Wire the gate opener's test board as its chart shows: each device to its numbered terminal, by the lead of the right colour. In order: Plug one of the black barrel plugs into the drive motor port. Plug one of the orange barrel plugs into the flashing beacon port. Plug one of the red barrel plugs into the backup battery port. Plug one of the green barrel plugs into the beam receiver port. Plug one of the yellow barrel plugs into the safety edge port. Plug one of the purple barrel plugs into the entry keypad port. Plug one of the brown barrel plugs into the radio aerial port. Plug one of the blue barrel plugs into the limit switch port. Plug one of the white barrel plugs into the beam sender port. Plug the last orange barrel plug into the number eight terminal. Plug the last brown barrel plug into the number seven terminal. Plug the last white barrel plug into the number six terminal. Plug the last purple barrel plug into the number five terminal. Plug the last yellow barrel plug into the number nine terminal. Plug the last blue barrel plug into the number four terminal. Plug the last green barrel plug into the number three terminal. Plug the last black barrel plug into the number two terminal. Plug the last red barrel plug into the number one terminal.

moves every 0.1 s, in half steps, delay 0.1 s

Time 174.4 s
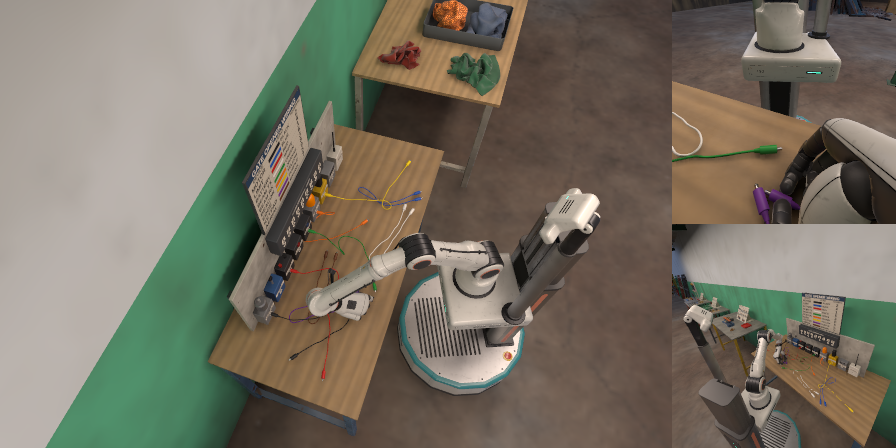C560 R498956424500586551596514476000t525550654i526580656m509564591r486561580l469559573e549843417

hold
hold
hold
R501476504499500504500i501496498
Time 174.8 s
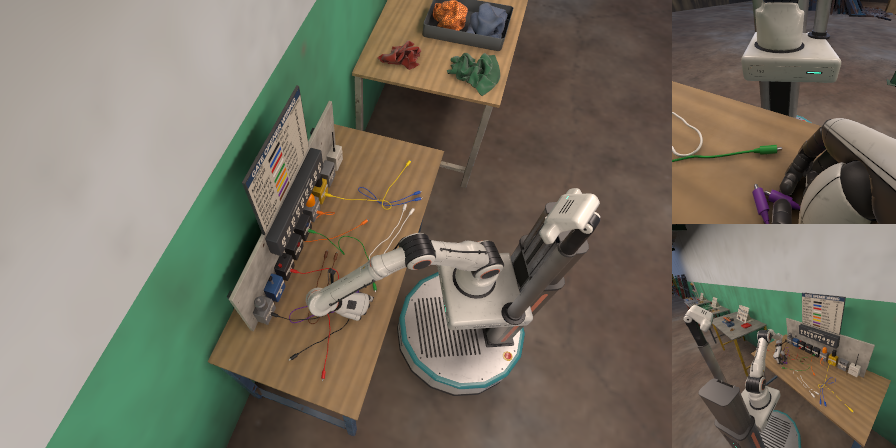C560 R498956424500586551596514476000t524550654i526579656m509564591r486561580l469559573e549843417

R502446509498502508500t501505498m500500499
R509406518495504513500i501495497r500501499
R514380531494508519500
R522378553491526525500t501506498
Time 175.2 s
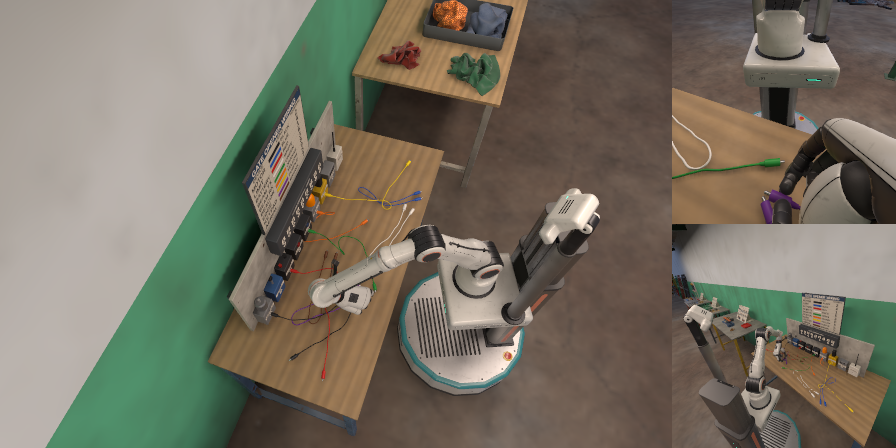C560 R499941426493587549594522474000t524550654i526579656m509564590r486561580l469559573e557835419

R528390573488544530500t501507497i501493496
R527402581485558534500t502508497i502492496l500501499
R518420571483564535500t502510496i502491495
R503428566484568540500t502511495i502490494
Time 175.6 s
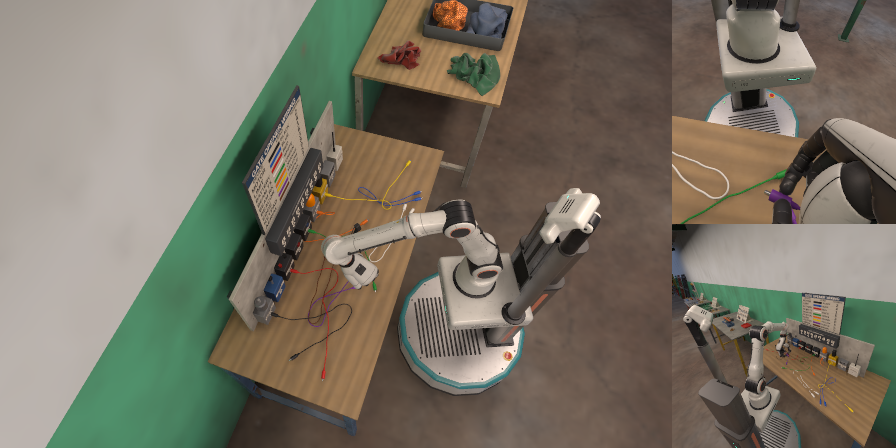C560 R503918441488589544572539442000t525550654i526579656m509564590r486561580l469560572e579818431

R492430560483570542500
R478430551482570541500
R464426548481570543500
R456426546479568545500
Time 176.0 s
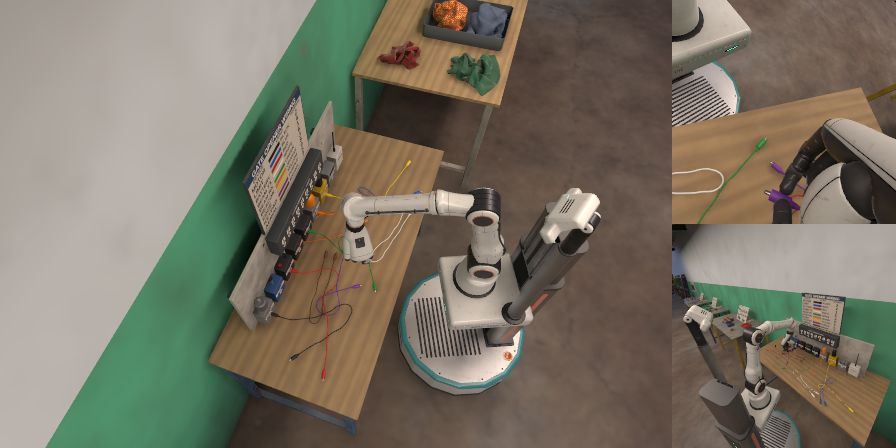C560 R499903453482590539516542411000t524551654i526579656m509564590r486561580l469560572e598811437

R451426543479566545500
R447426540477566542500
R445426540475566542500
R449430541473562542500
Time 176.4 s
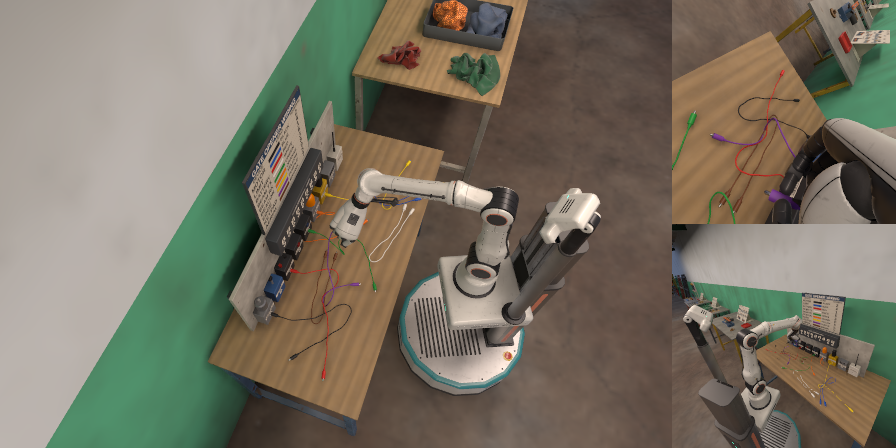C560 R488886463473590535458522412000t524551654i526579656m509563590r486561580l469560572e610810436

R449426541471564543500
R451424541467564542500
R451424541463564544500
R455422540461562543500
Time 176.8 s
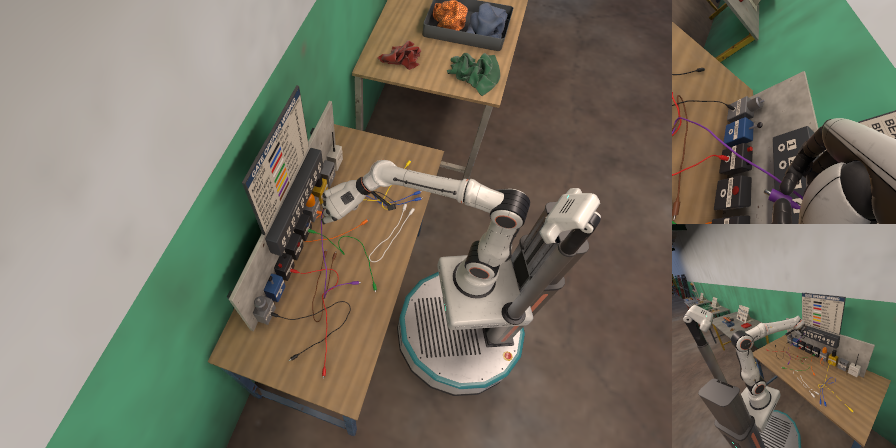C560 R476870472462588528419484443000t525551654i526579656m509563590r486561580l469560572e617809434

R460420539458562545500
R467420530456558544500
R473420521455554542500
R481416513453552544500
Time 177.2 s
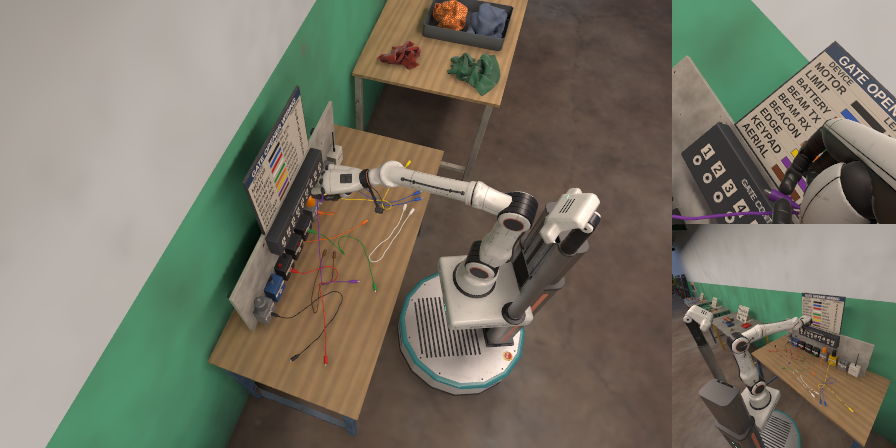C560 R467852479446582519416446495000t525551654i526579656m509563590r486561580l469560572e623809431

R487412504452548545500
R495408497450546545500
R498404491444544544500
R502398488442540545500
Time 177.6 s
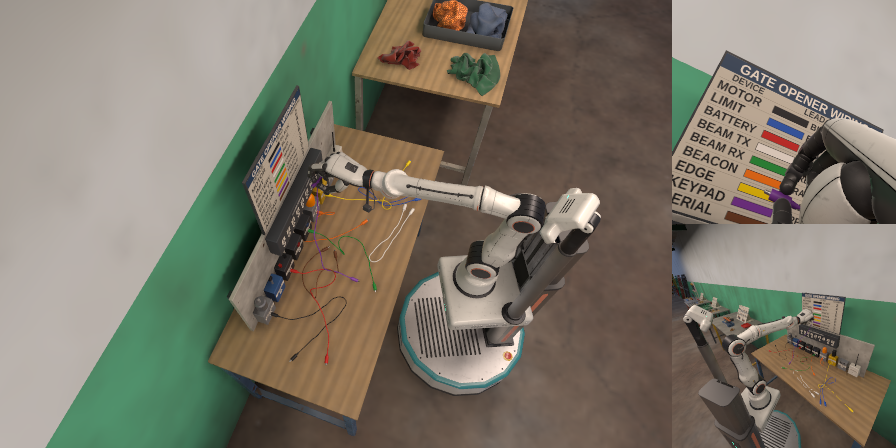C560 R464833481427567512445431547000t525551654i526579656m509563590r486561580l469560572e629810430

R505392487440538547500
R508392489440536545500
R512386492436534546500
R521384508438534547500
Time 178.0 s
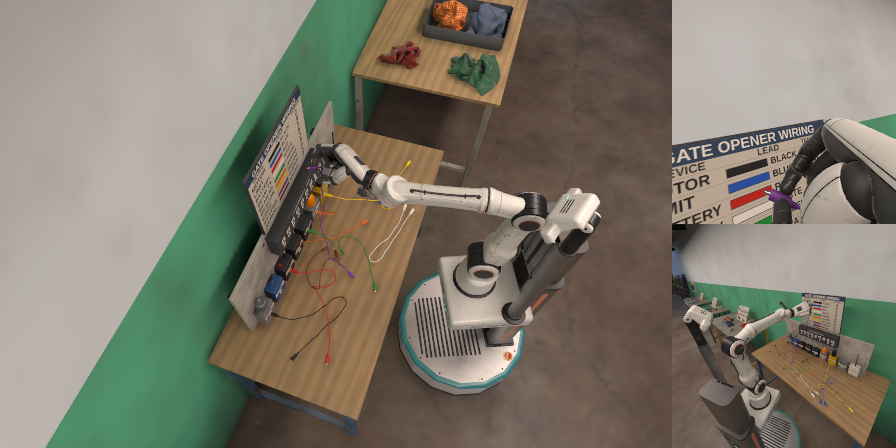C560 R465807479410542510487452587000t525551654i526579656m509563590r486561580l469560572e631810432

R533378531440536547500
R549384563449536543500
R565392591462536539500
R572420608478532528500
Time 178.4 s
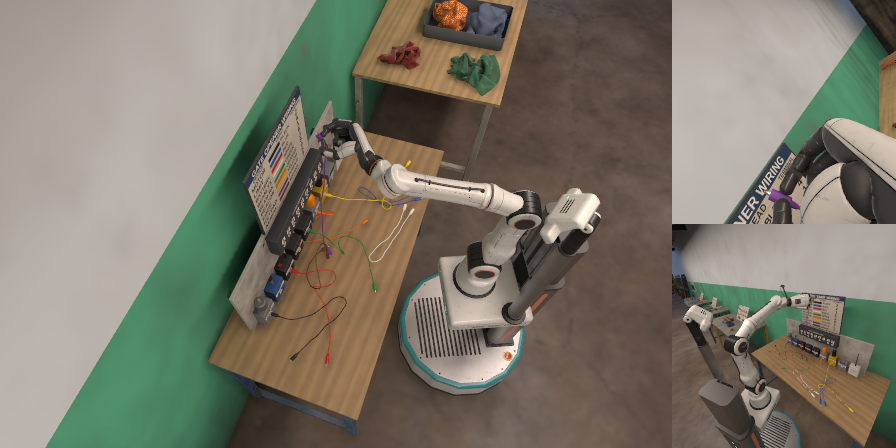C560 R474781490404516523522494597000t525551654i526579656m509563590r486561580l469560572e627810433

R577444624493532517500
R581472635501534506500
R584490641502536502500
R583500643500536500500
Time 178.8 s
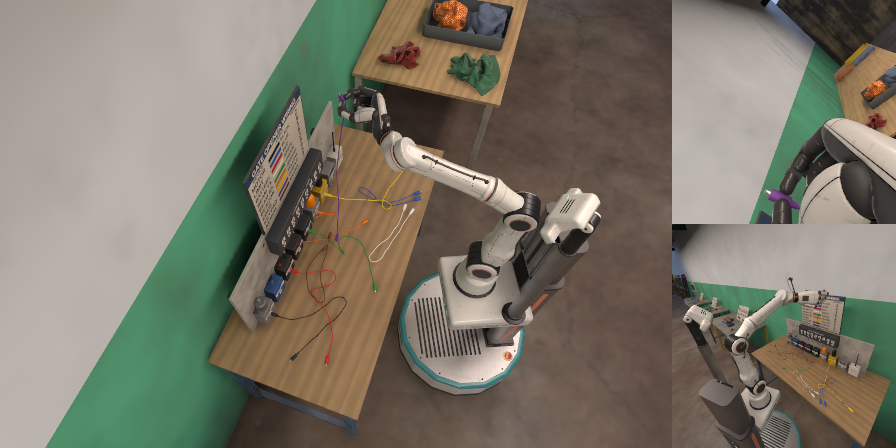C560 R493770519411507544545504589000t525551654i526579656m509563590r486561580l469560572e626810432

R582502639500536498500
R580502639500536498500
R580502642500536498500
R571502647502534500500
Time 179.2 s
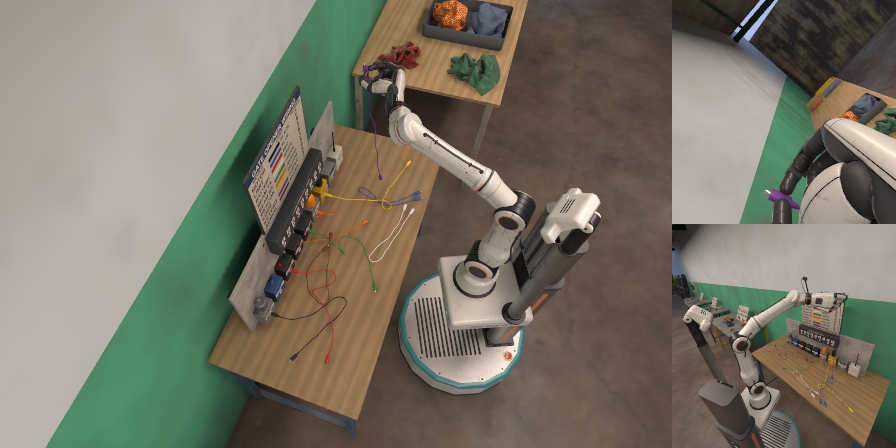C560 R512771551424508565565504576000t525551654i526579656m509563590r486561580l469560572e620809432

R560504651502534500500
R545534644499530496500
R530572624494524491500
R516600581490516488500t502510496m500501499
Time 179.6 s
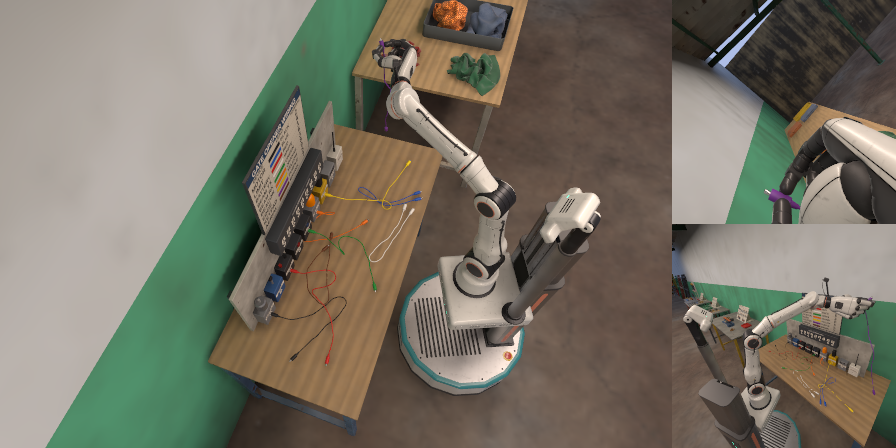C560 R526776584439511579579503561000t525551654i526579656m509563590r486561580l469560572e608810443

R507618534487510485500
R500598502489504485500
R497568495490502490500
R498532498493502495500
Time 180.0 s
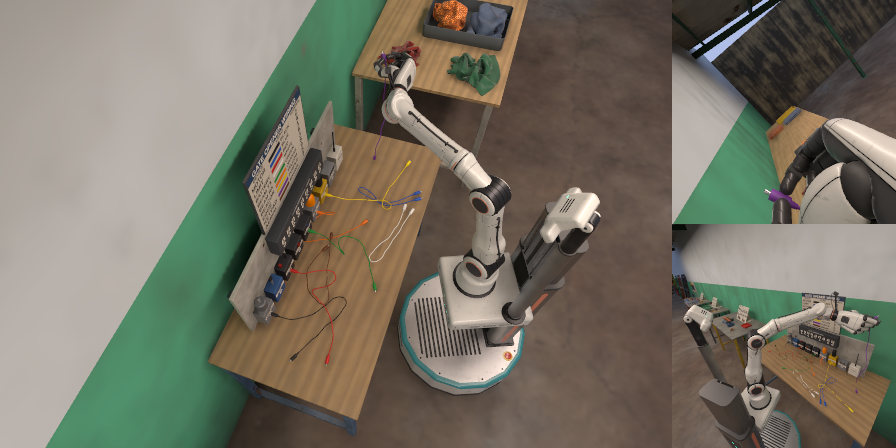C560 R528798591445523581583500556000t525551654i526579656m509564589r486561580l469560572e605811447

R500514500
Rt502508497i502491495
Rt502505498i501494496r499500499
Rt502504499i501495497
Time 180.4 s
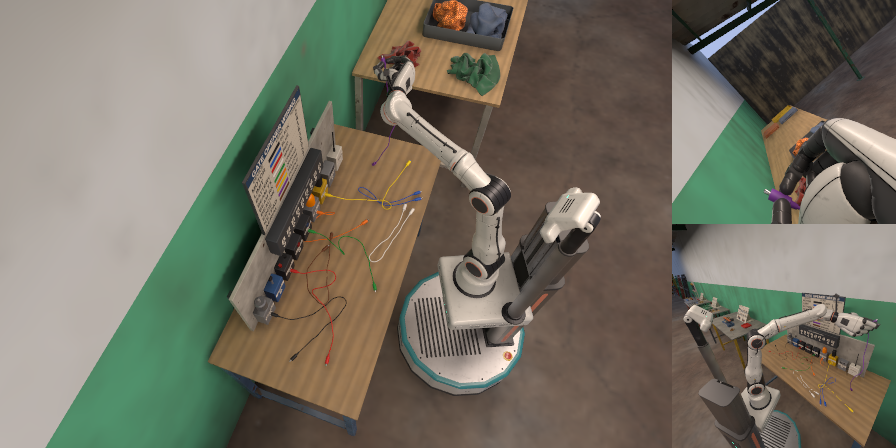C560 R528802592446526580583500555000t525551655i526579656m509564589r486561580l469560572e605811447

hold
R499498496t501504498
R499498494
hold
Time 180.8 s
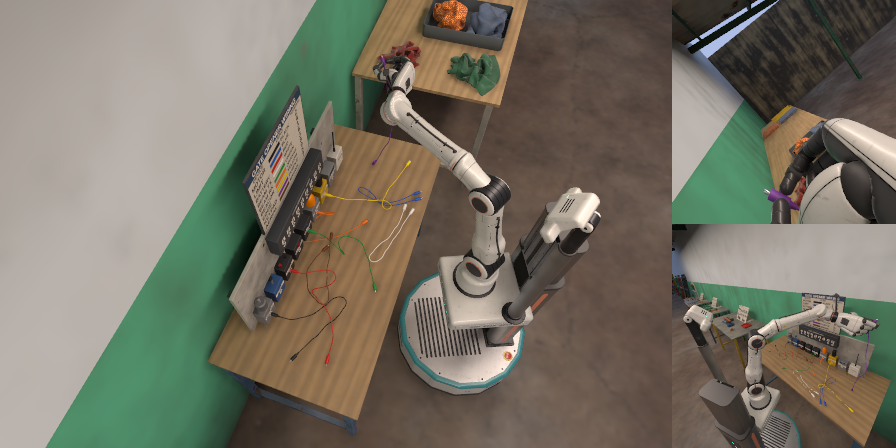C560 R527802591446526580583500555000t526550655i526579656m509564589r485561579l468560572e605811447

hold
hold
R513496509500502500500
R526494522500506500500
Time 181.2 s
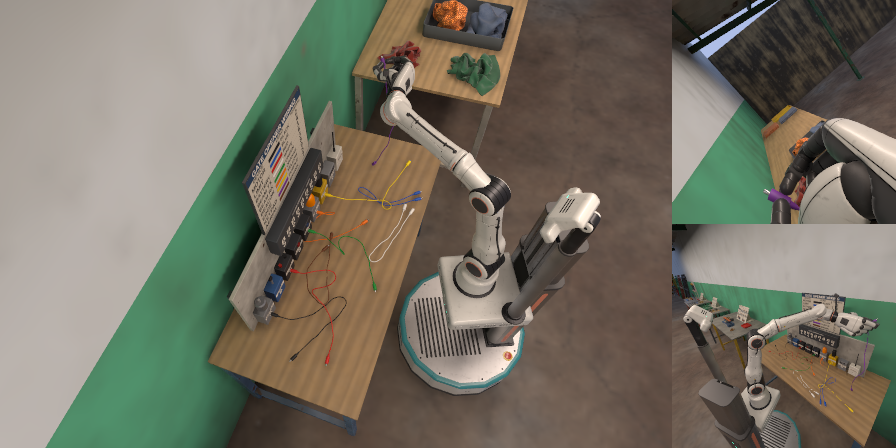C560 R528802591447526580583500555000t526550655i526579656m509564589r485561579l468560572e605811447

R545492542498508500500
R558492557496510497500
R558492565498512498500
R547492562502512500500t501505498i501495497
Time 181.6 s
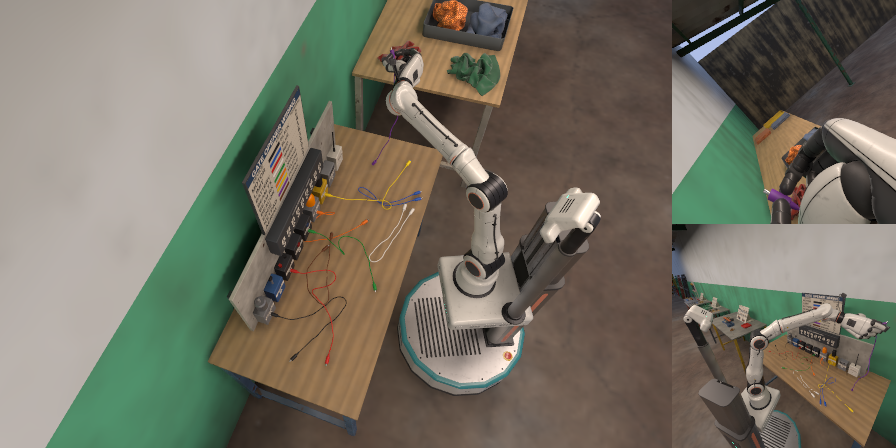C560 R538800602452528583587500550000t526550655i526579656m509564589r485561579l468560572e603812451

R529496547502510502500t501507497i501494496
R519496528502508502500t501508497i502493496
R508496512t501509496i502492495
Rt501505498i501495497
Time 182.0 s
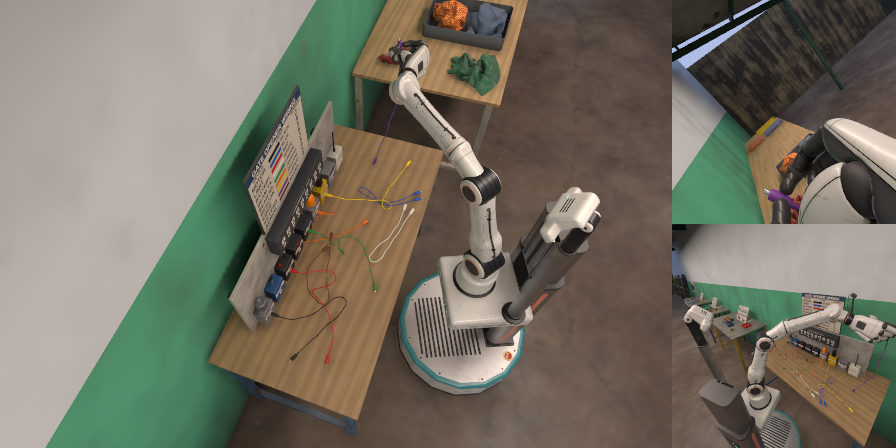C560 R544800612457527586590501544000t526550655i527579656m509564589r485561579l468560572e600814459

Rt500504499i500496498
hold
hold
hold
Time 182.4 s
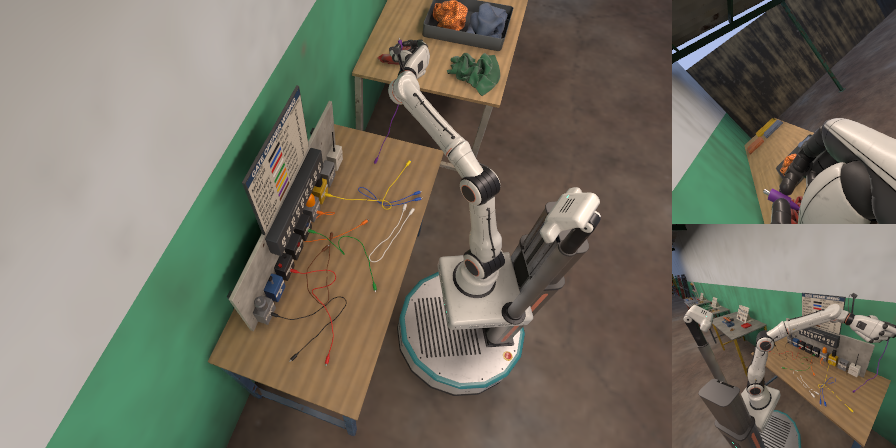C560 R544800612457527586590501544000t525550655i526579656m509564589r485561579l468560572e600815459

R511496504500502500500
R524496515500504500500
R537496530498506500500
R549496540496508497500
